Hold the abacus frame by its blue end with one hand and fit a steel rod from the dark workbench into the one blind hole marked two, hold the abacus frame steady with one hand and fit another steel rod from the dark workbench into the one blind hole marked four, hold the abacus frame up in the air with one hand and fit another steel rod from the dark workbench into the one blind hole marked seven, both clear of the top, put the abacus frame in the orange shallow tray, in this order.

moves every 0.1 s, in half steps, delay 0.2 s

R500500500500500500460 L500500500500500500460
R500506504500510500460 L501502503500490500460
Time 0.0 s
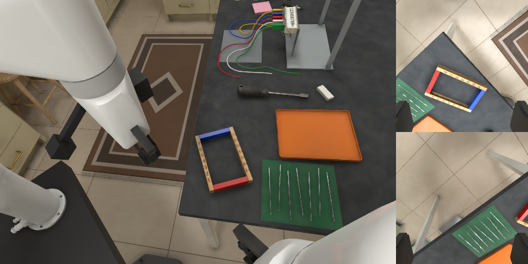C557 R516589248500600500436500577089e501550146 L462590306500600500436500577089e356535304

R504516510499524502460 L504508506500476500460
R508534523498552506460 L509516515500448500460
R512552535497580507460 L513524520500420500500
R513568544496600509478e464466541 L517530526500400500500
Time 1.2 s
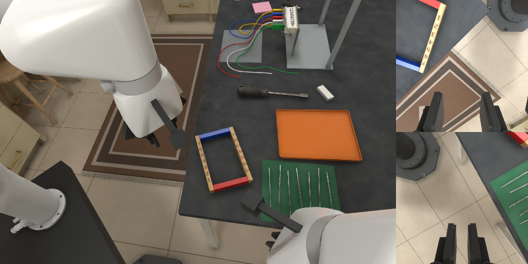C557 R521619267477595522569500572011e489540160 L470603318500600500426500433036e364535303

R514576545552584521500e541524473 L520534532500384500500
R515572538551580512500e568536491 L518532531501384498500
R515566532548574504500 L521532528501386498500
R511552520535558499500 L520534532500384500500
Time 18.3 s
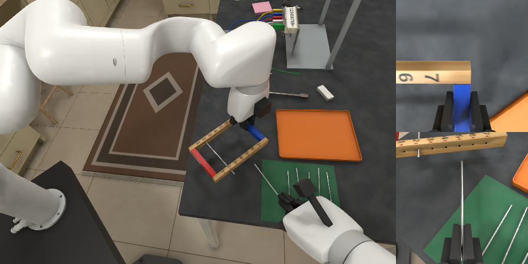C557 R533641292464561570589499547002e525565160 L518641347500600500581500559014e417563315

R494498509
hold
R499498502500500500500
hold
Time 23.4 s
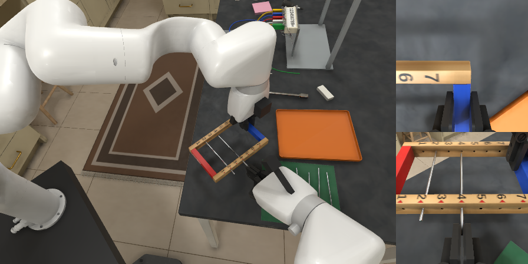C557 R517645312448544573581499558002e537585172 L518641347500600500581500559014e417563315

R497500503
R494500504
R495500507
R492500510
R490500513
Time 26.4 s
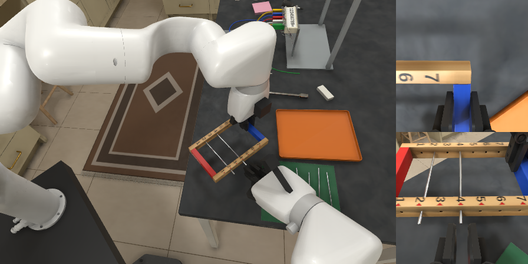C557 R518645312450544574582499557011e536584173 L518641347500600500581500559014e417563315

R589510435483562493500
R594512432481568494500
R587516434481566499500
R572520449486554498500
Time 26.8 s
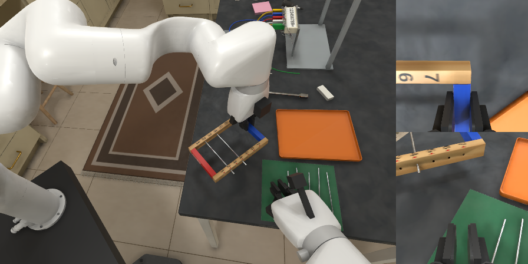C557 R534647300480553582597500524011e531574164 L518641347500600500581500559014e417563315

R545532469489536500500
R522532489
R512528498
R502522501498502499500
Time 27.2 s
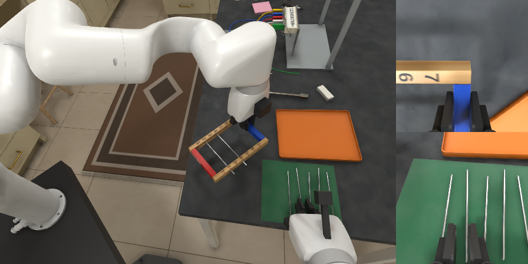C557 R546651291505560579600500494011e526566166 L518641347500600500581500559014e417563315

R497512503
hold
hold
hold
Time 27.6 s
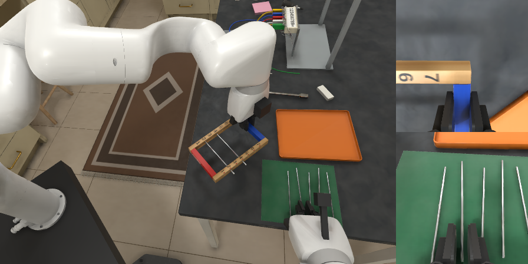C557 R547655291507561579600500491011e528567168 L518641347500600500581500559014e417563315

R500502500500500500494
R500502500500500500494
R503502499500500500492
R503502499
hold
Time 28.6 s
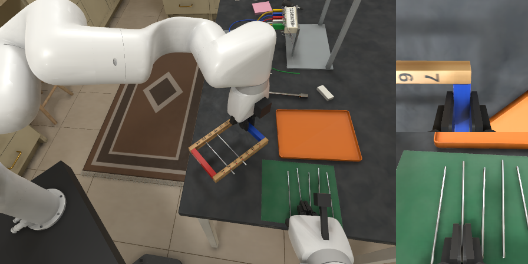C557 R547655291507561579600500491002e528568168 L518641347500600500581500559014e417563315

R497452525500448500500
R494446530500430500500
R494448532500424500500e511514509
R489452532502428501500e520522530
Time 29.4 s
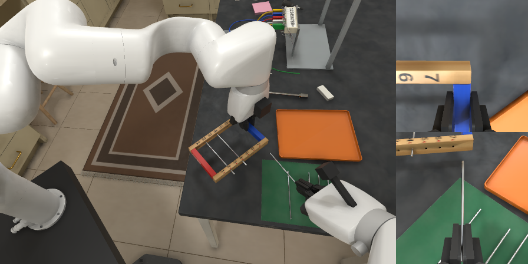C557 R545641299461561569587499550002e528568169 L518641347500600500581500559014e417563315

R497498507
hold
hold
hold
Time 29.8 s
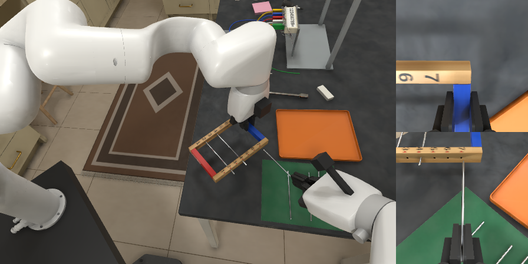C557 R543639303455561565581499558002e529569172 L518641347500600500581500559014e417563315

R498502499500498500500
R497502501
R497502503500498500500
R496502505
R493502508
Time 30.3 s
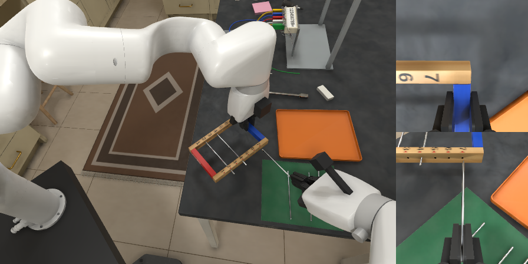C557 R542639303454561564581499559002e529570173 L518641347500600500581500559014e417563315

R490502515
R481500527
R471500540
R465498549
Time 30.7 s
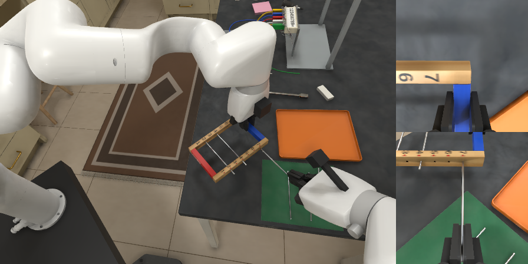C557 R541639306454561564581499559002e530570174 L518641347500600500581500559014e417563315

R462498552
R469500546
R475500535
R487500521
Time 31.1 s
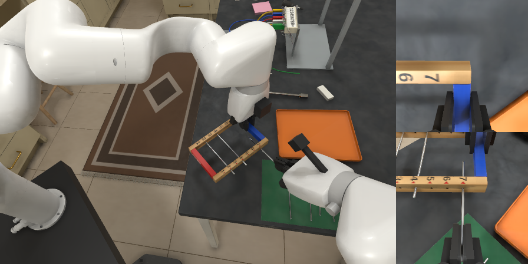C557 R534639315454561564580499559002e530571181 L518641347500600500581500559014e417563315

hold
R500500500
hold
hold
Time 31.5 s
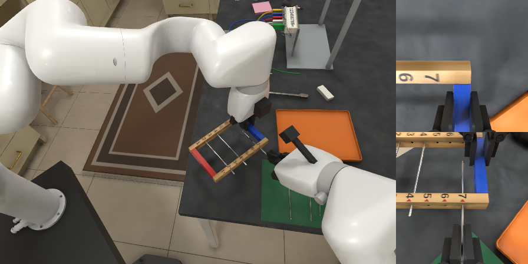C557 R531639319454561564581499559002e530571184 L518641347500600500581500559014e417563315

R500500500500498500510
R500500500500498500504
R504506495505500504500
R507518488515502510500
R515530478522502515500
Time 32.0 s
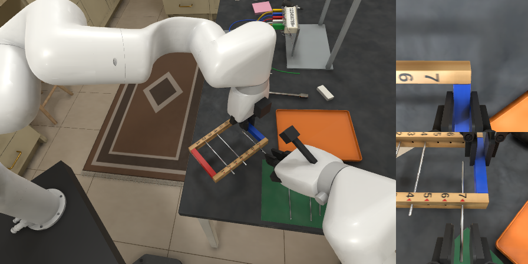C557 R531639319454561564580499560016e530571184 L518641347500600500581500559014e417563315

R517530479525502519500e535572456
R510520485520500515500e524560467
hold
R503500499504500501500
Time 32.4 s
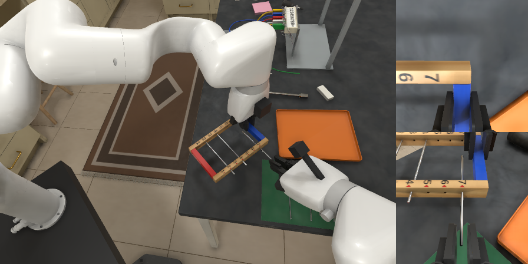C557 R534644315449549571581498559010e535582178 L518641347500600500581500559014e417563315

hold
hold
R501502498
hold
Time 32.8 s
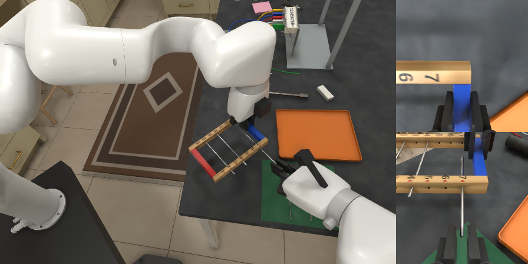C557 R534645315448544573581498559010e537586175 L518641347500600500581500559014e417563315

R500500500500500500490
hold
hold
hold
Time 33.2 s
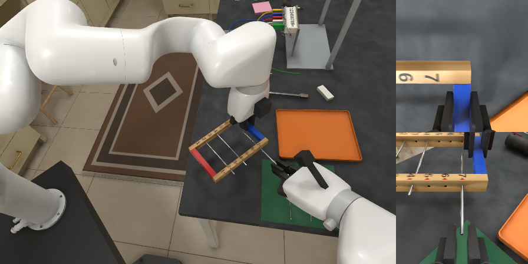C557 R534645314448544573581498558007e537586175 L518641347500600500581500559014e417563315

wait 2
R497500503
R492500510
R486500518
R481500527
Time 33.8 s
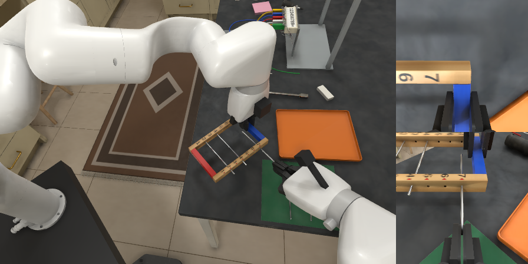C557 R534645315448544573581498558002e537586175 L518641347500600500581500559014e417563315

R480500529
R481500525
R488500514
R495500507
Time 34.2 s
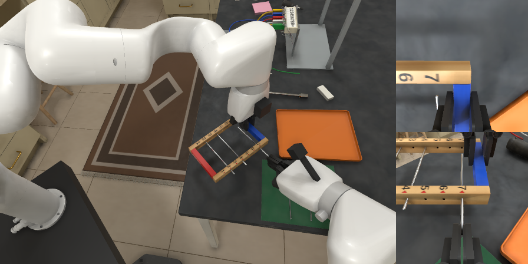C557 R531645319448544573581498559002e537586179 L518641347500600500581500559014e417563315

hold
hold
hold
R500500500
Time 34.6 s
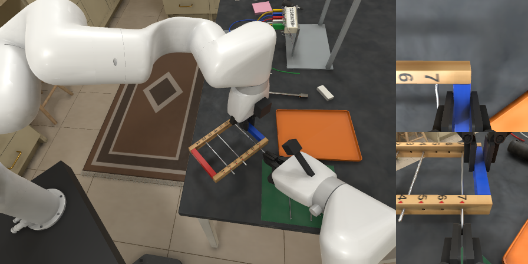C557 R529645321448544573581498558002e537587181 L518641347500600500581500559014e417563315

R499500502
R496500505
R494500509
R492500510
R491500511
R491500511
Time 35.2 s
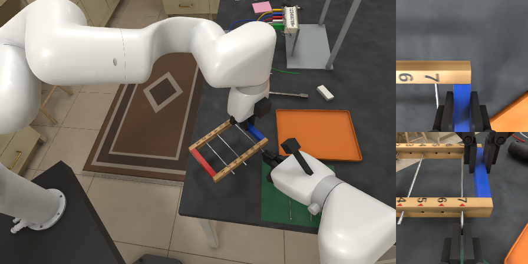C557 R529645322448544573581498559002e537587182 L518641347500600500581500559014e417563315

R490500513
R490500513
R488500514
hold
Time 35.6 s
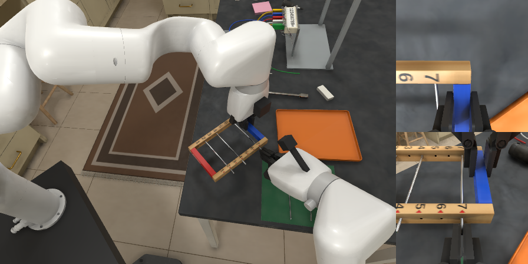C557 R528645324448544573581498558002e537587183 L517641348500600501581500559014e417563315

hold
R496498500
R497498497
R501498492
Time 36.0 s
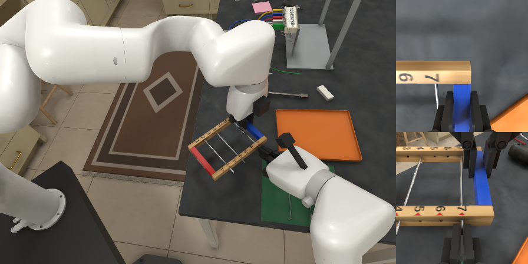C557 R527645325448544574581498558002e537587185 L517641349499600501581500559014e417563315

R504498491
R503498493
hold
hold
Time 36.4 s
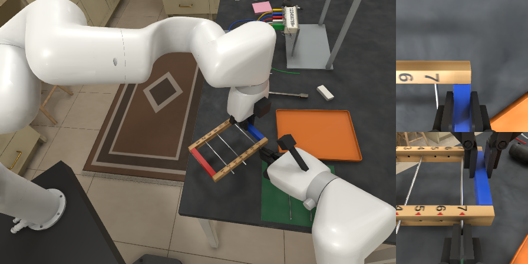C557 R528645324448544573581498558002e537587183 L518641347500600501581500559014e417563315

hold
R503500499500500500526
hold
hold
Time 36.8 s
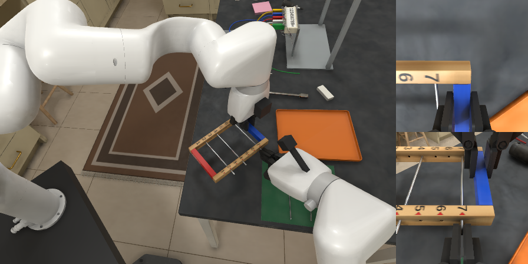C557 R528645323448544573581498558002e537587183 L518641347500600500581500559014e417563315

R500500500
hold
hold
R502500494
R511500483
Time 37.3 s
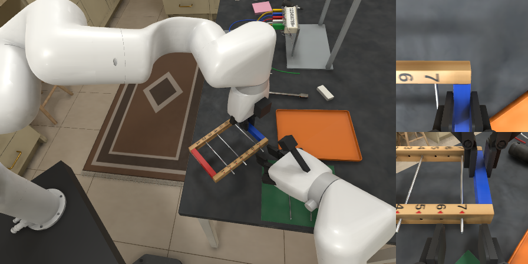C557 R528645323448544573581498558032e537587183 L518641347500600500581500559014e417563315

R504492474497500497500
R480476468492500493500
R441458474485500490500
R418450478480500485500e446390500
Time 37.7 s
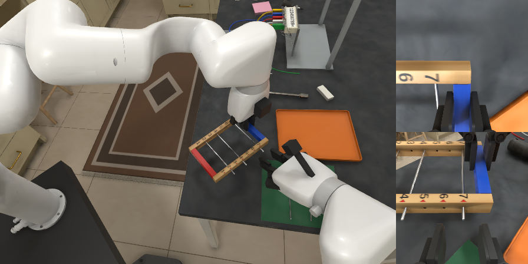C557 R529644320449546573581498558032e537586180 L518641347500600500581500559014e417563315

R405454485480500485500
R397466493485500490500
R399486498490500494500
R400494507
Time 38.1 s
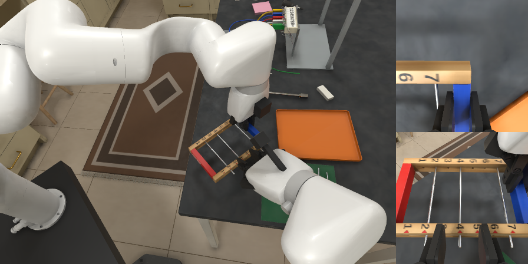C557 R512635316453558567581498559032e528567179 L518641347500600500581500559014e417563315

R400504512
R417512514
R440520515
R463530517
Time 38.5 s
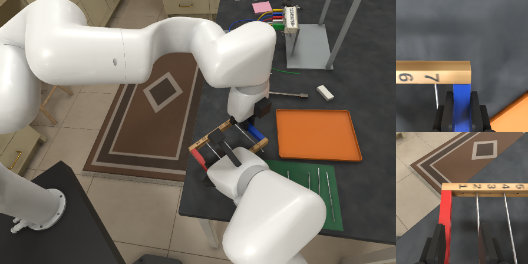C557 R495634317455561565581498559032e522560184 L518641347500600500581500559014e417563315

R488532513500502500500
R495526507
R497514501
hold
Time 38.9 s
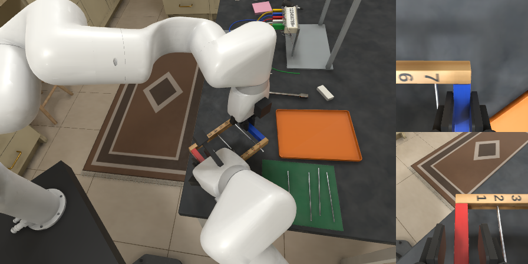C557 R486640320455561565581498558032e521561190 L518641347500600500581500559014e417563315

hold
hold
R500500500500500500468
hold
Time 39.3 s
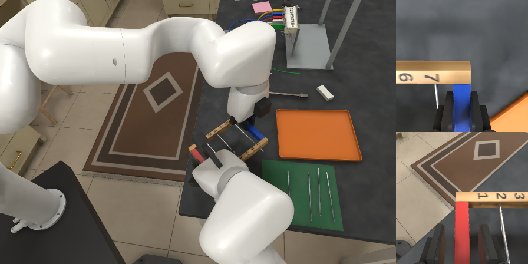C557 R486641320455561565581498558032e522562191 L518641347500600500581500559014e417563315

hold
hold
hold
hold
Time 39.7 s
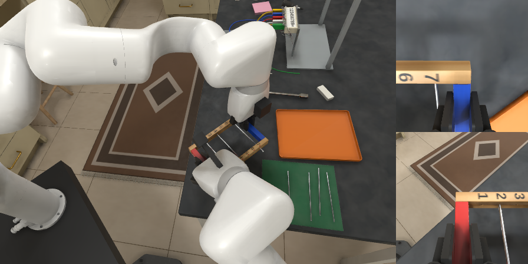C557 R486641320455561565581498558013e522562191 L518641347500600500581500559014e417563315

hold
hold
L500500500500500500510
L500500500500500500509
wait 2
L500494500
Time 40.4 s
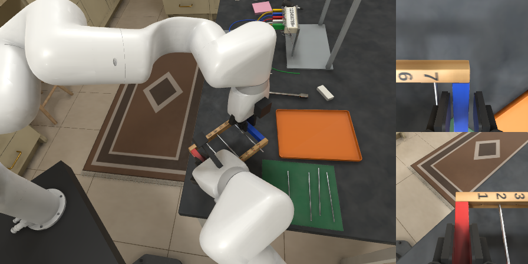C557 R486641320455561565581498558013e522562191 L518641347500600500581500559023e417563315

L500484500
R502498501 L495466502
R506498500 L488450508
R522500505495502496500 L468444520
R544502513490506492500 L443452533
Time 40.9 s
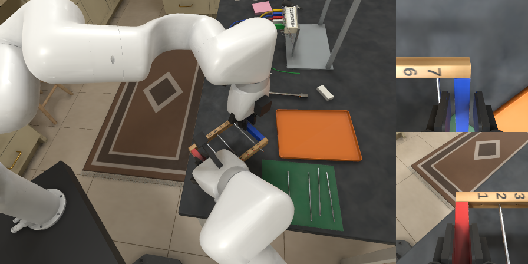C557 R486641320455561565581498558013e522563191 L517638347500600500581500559023e416562315

R569500526485516490500 L419460545
R591500537483528489500 L411466550
R602496546486538492500 L404472535
R603496550491544494500 L404478509
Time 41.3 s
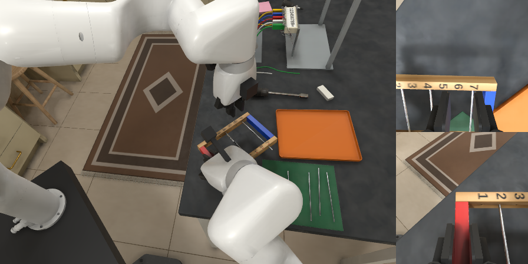C557 R492641322458565563583498556013e518559194 L510629352500600501581500559023e408554315

R605498551497548497500 L404482481
R605498551499548497500 L404486455
R607502550502546501500 L404490438
R605504549506546500500 L407488430
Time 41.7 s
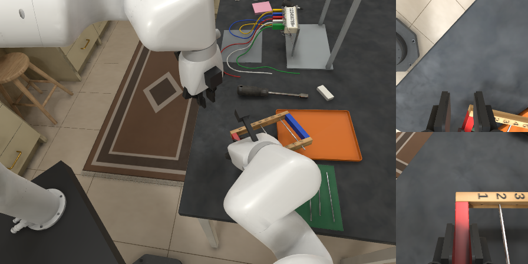C557 R514641332480572566596500529013e510556203 L488623356500600500581499559023e392543312

R604512542513540501500 L419492439
R598516535518532499500 L434494454
R590518523519522497500 L458496470
R563518515516512498500 L480498485
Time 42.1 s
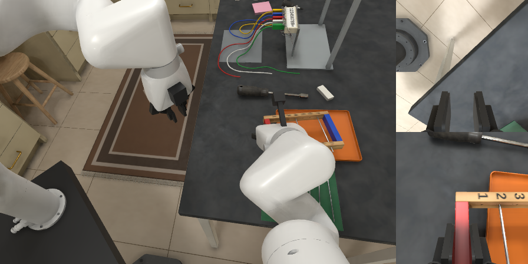C557 R535642342500570572600501500013e508560213 L470621344501600501581499559023e372536306

R536508508512504498500
hold
hold
hold
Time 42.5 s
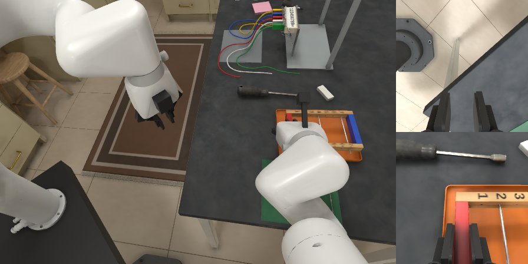C557 R548645345508563578599500489013e515569215 L464621340500600501581500559023e366535305

R500502500
L500500500
R499508508
R498516514
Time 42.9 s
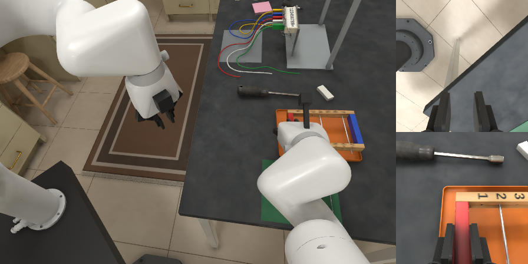C557 R549645346508562578599500489013e515570215 L464621340500600500581500559023e366535305

R497528523
R500532522
R501530518
R501526507
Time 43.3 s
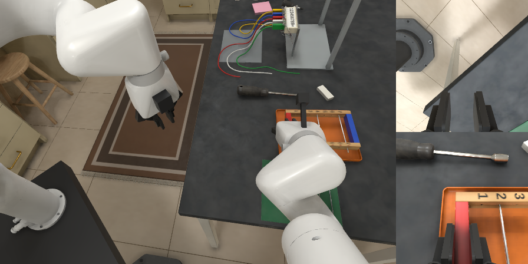C557 R549649349508562578599501490013e515572217 L464621340500600500581500559023e366535305

R502518501
R500510500
hold
hold
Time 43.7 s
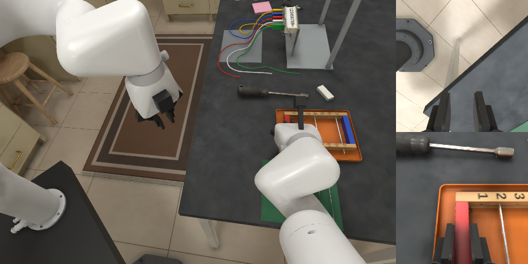C557 R549653350508562578599500489013e516577220 L464621340500600500581500559023e366535305

hold
hold
R500500500500500500510
R500500500500500500509
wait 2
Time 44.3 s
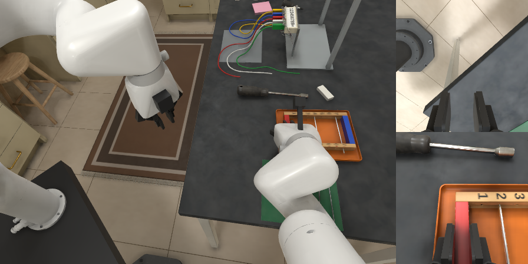C557 R549654350509561578599500489015e516577220 L464621340500600500581500559023e366535305

R500496500
R500486500
R500468500
R500450500
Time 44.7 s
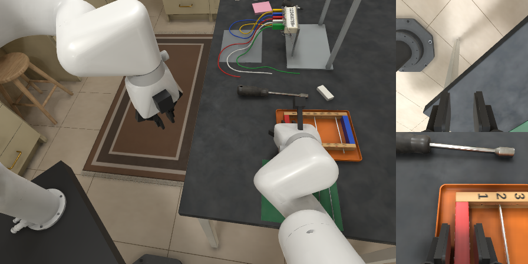C557 R549654350508562578599500489022e516577220 L464621340500600500581500559023e366535305

R501434498
R500420500
R500420500
R500436500
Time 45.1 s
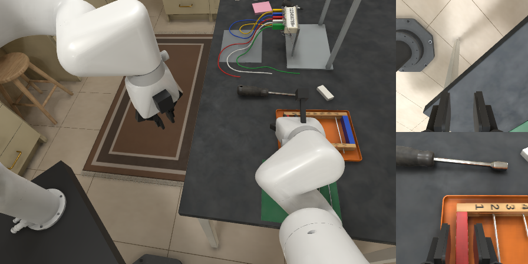C557 R549645350509561579599500489022e514572219 L464621340500600500581500559023e366535305

R498462499
hold
hold
hold
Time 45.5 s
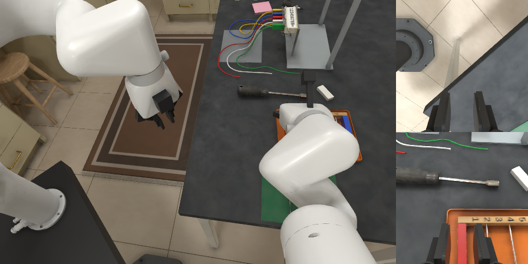C557 R549632350509562578599500489022e510565216 L464621340500600500581500559023e366535305

hold
hold
hold
hold
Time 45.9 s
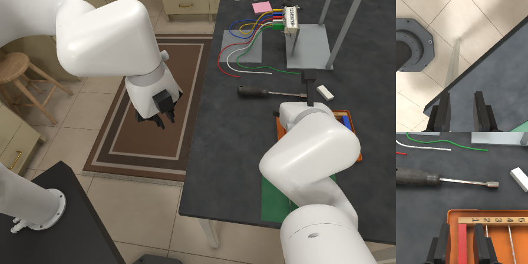C557 R549631350509562578599500489022e510565216 L464621340500600500581500559023e366535305

hold
hold
hold
hold
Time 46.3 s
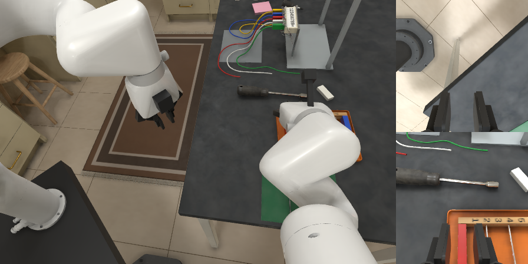C557 R549631350508561578599500489022e510565216 L464621340500600500581500559023e366535305

done
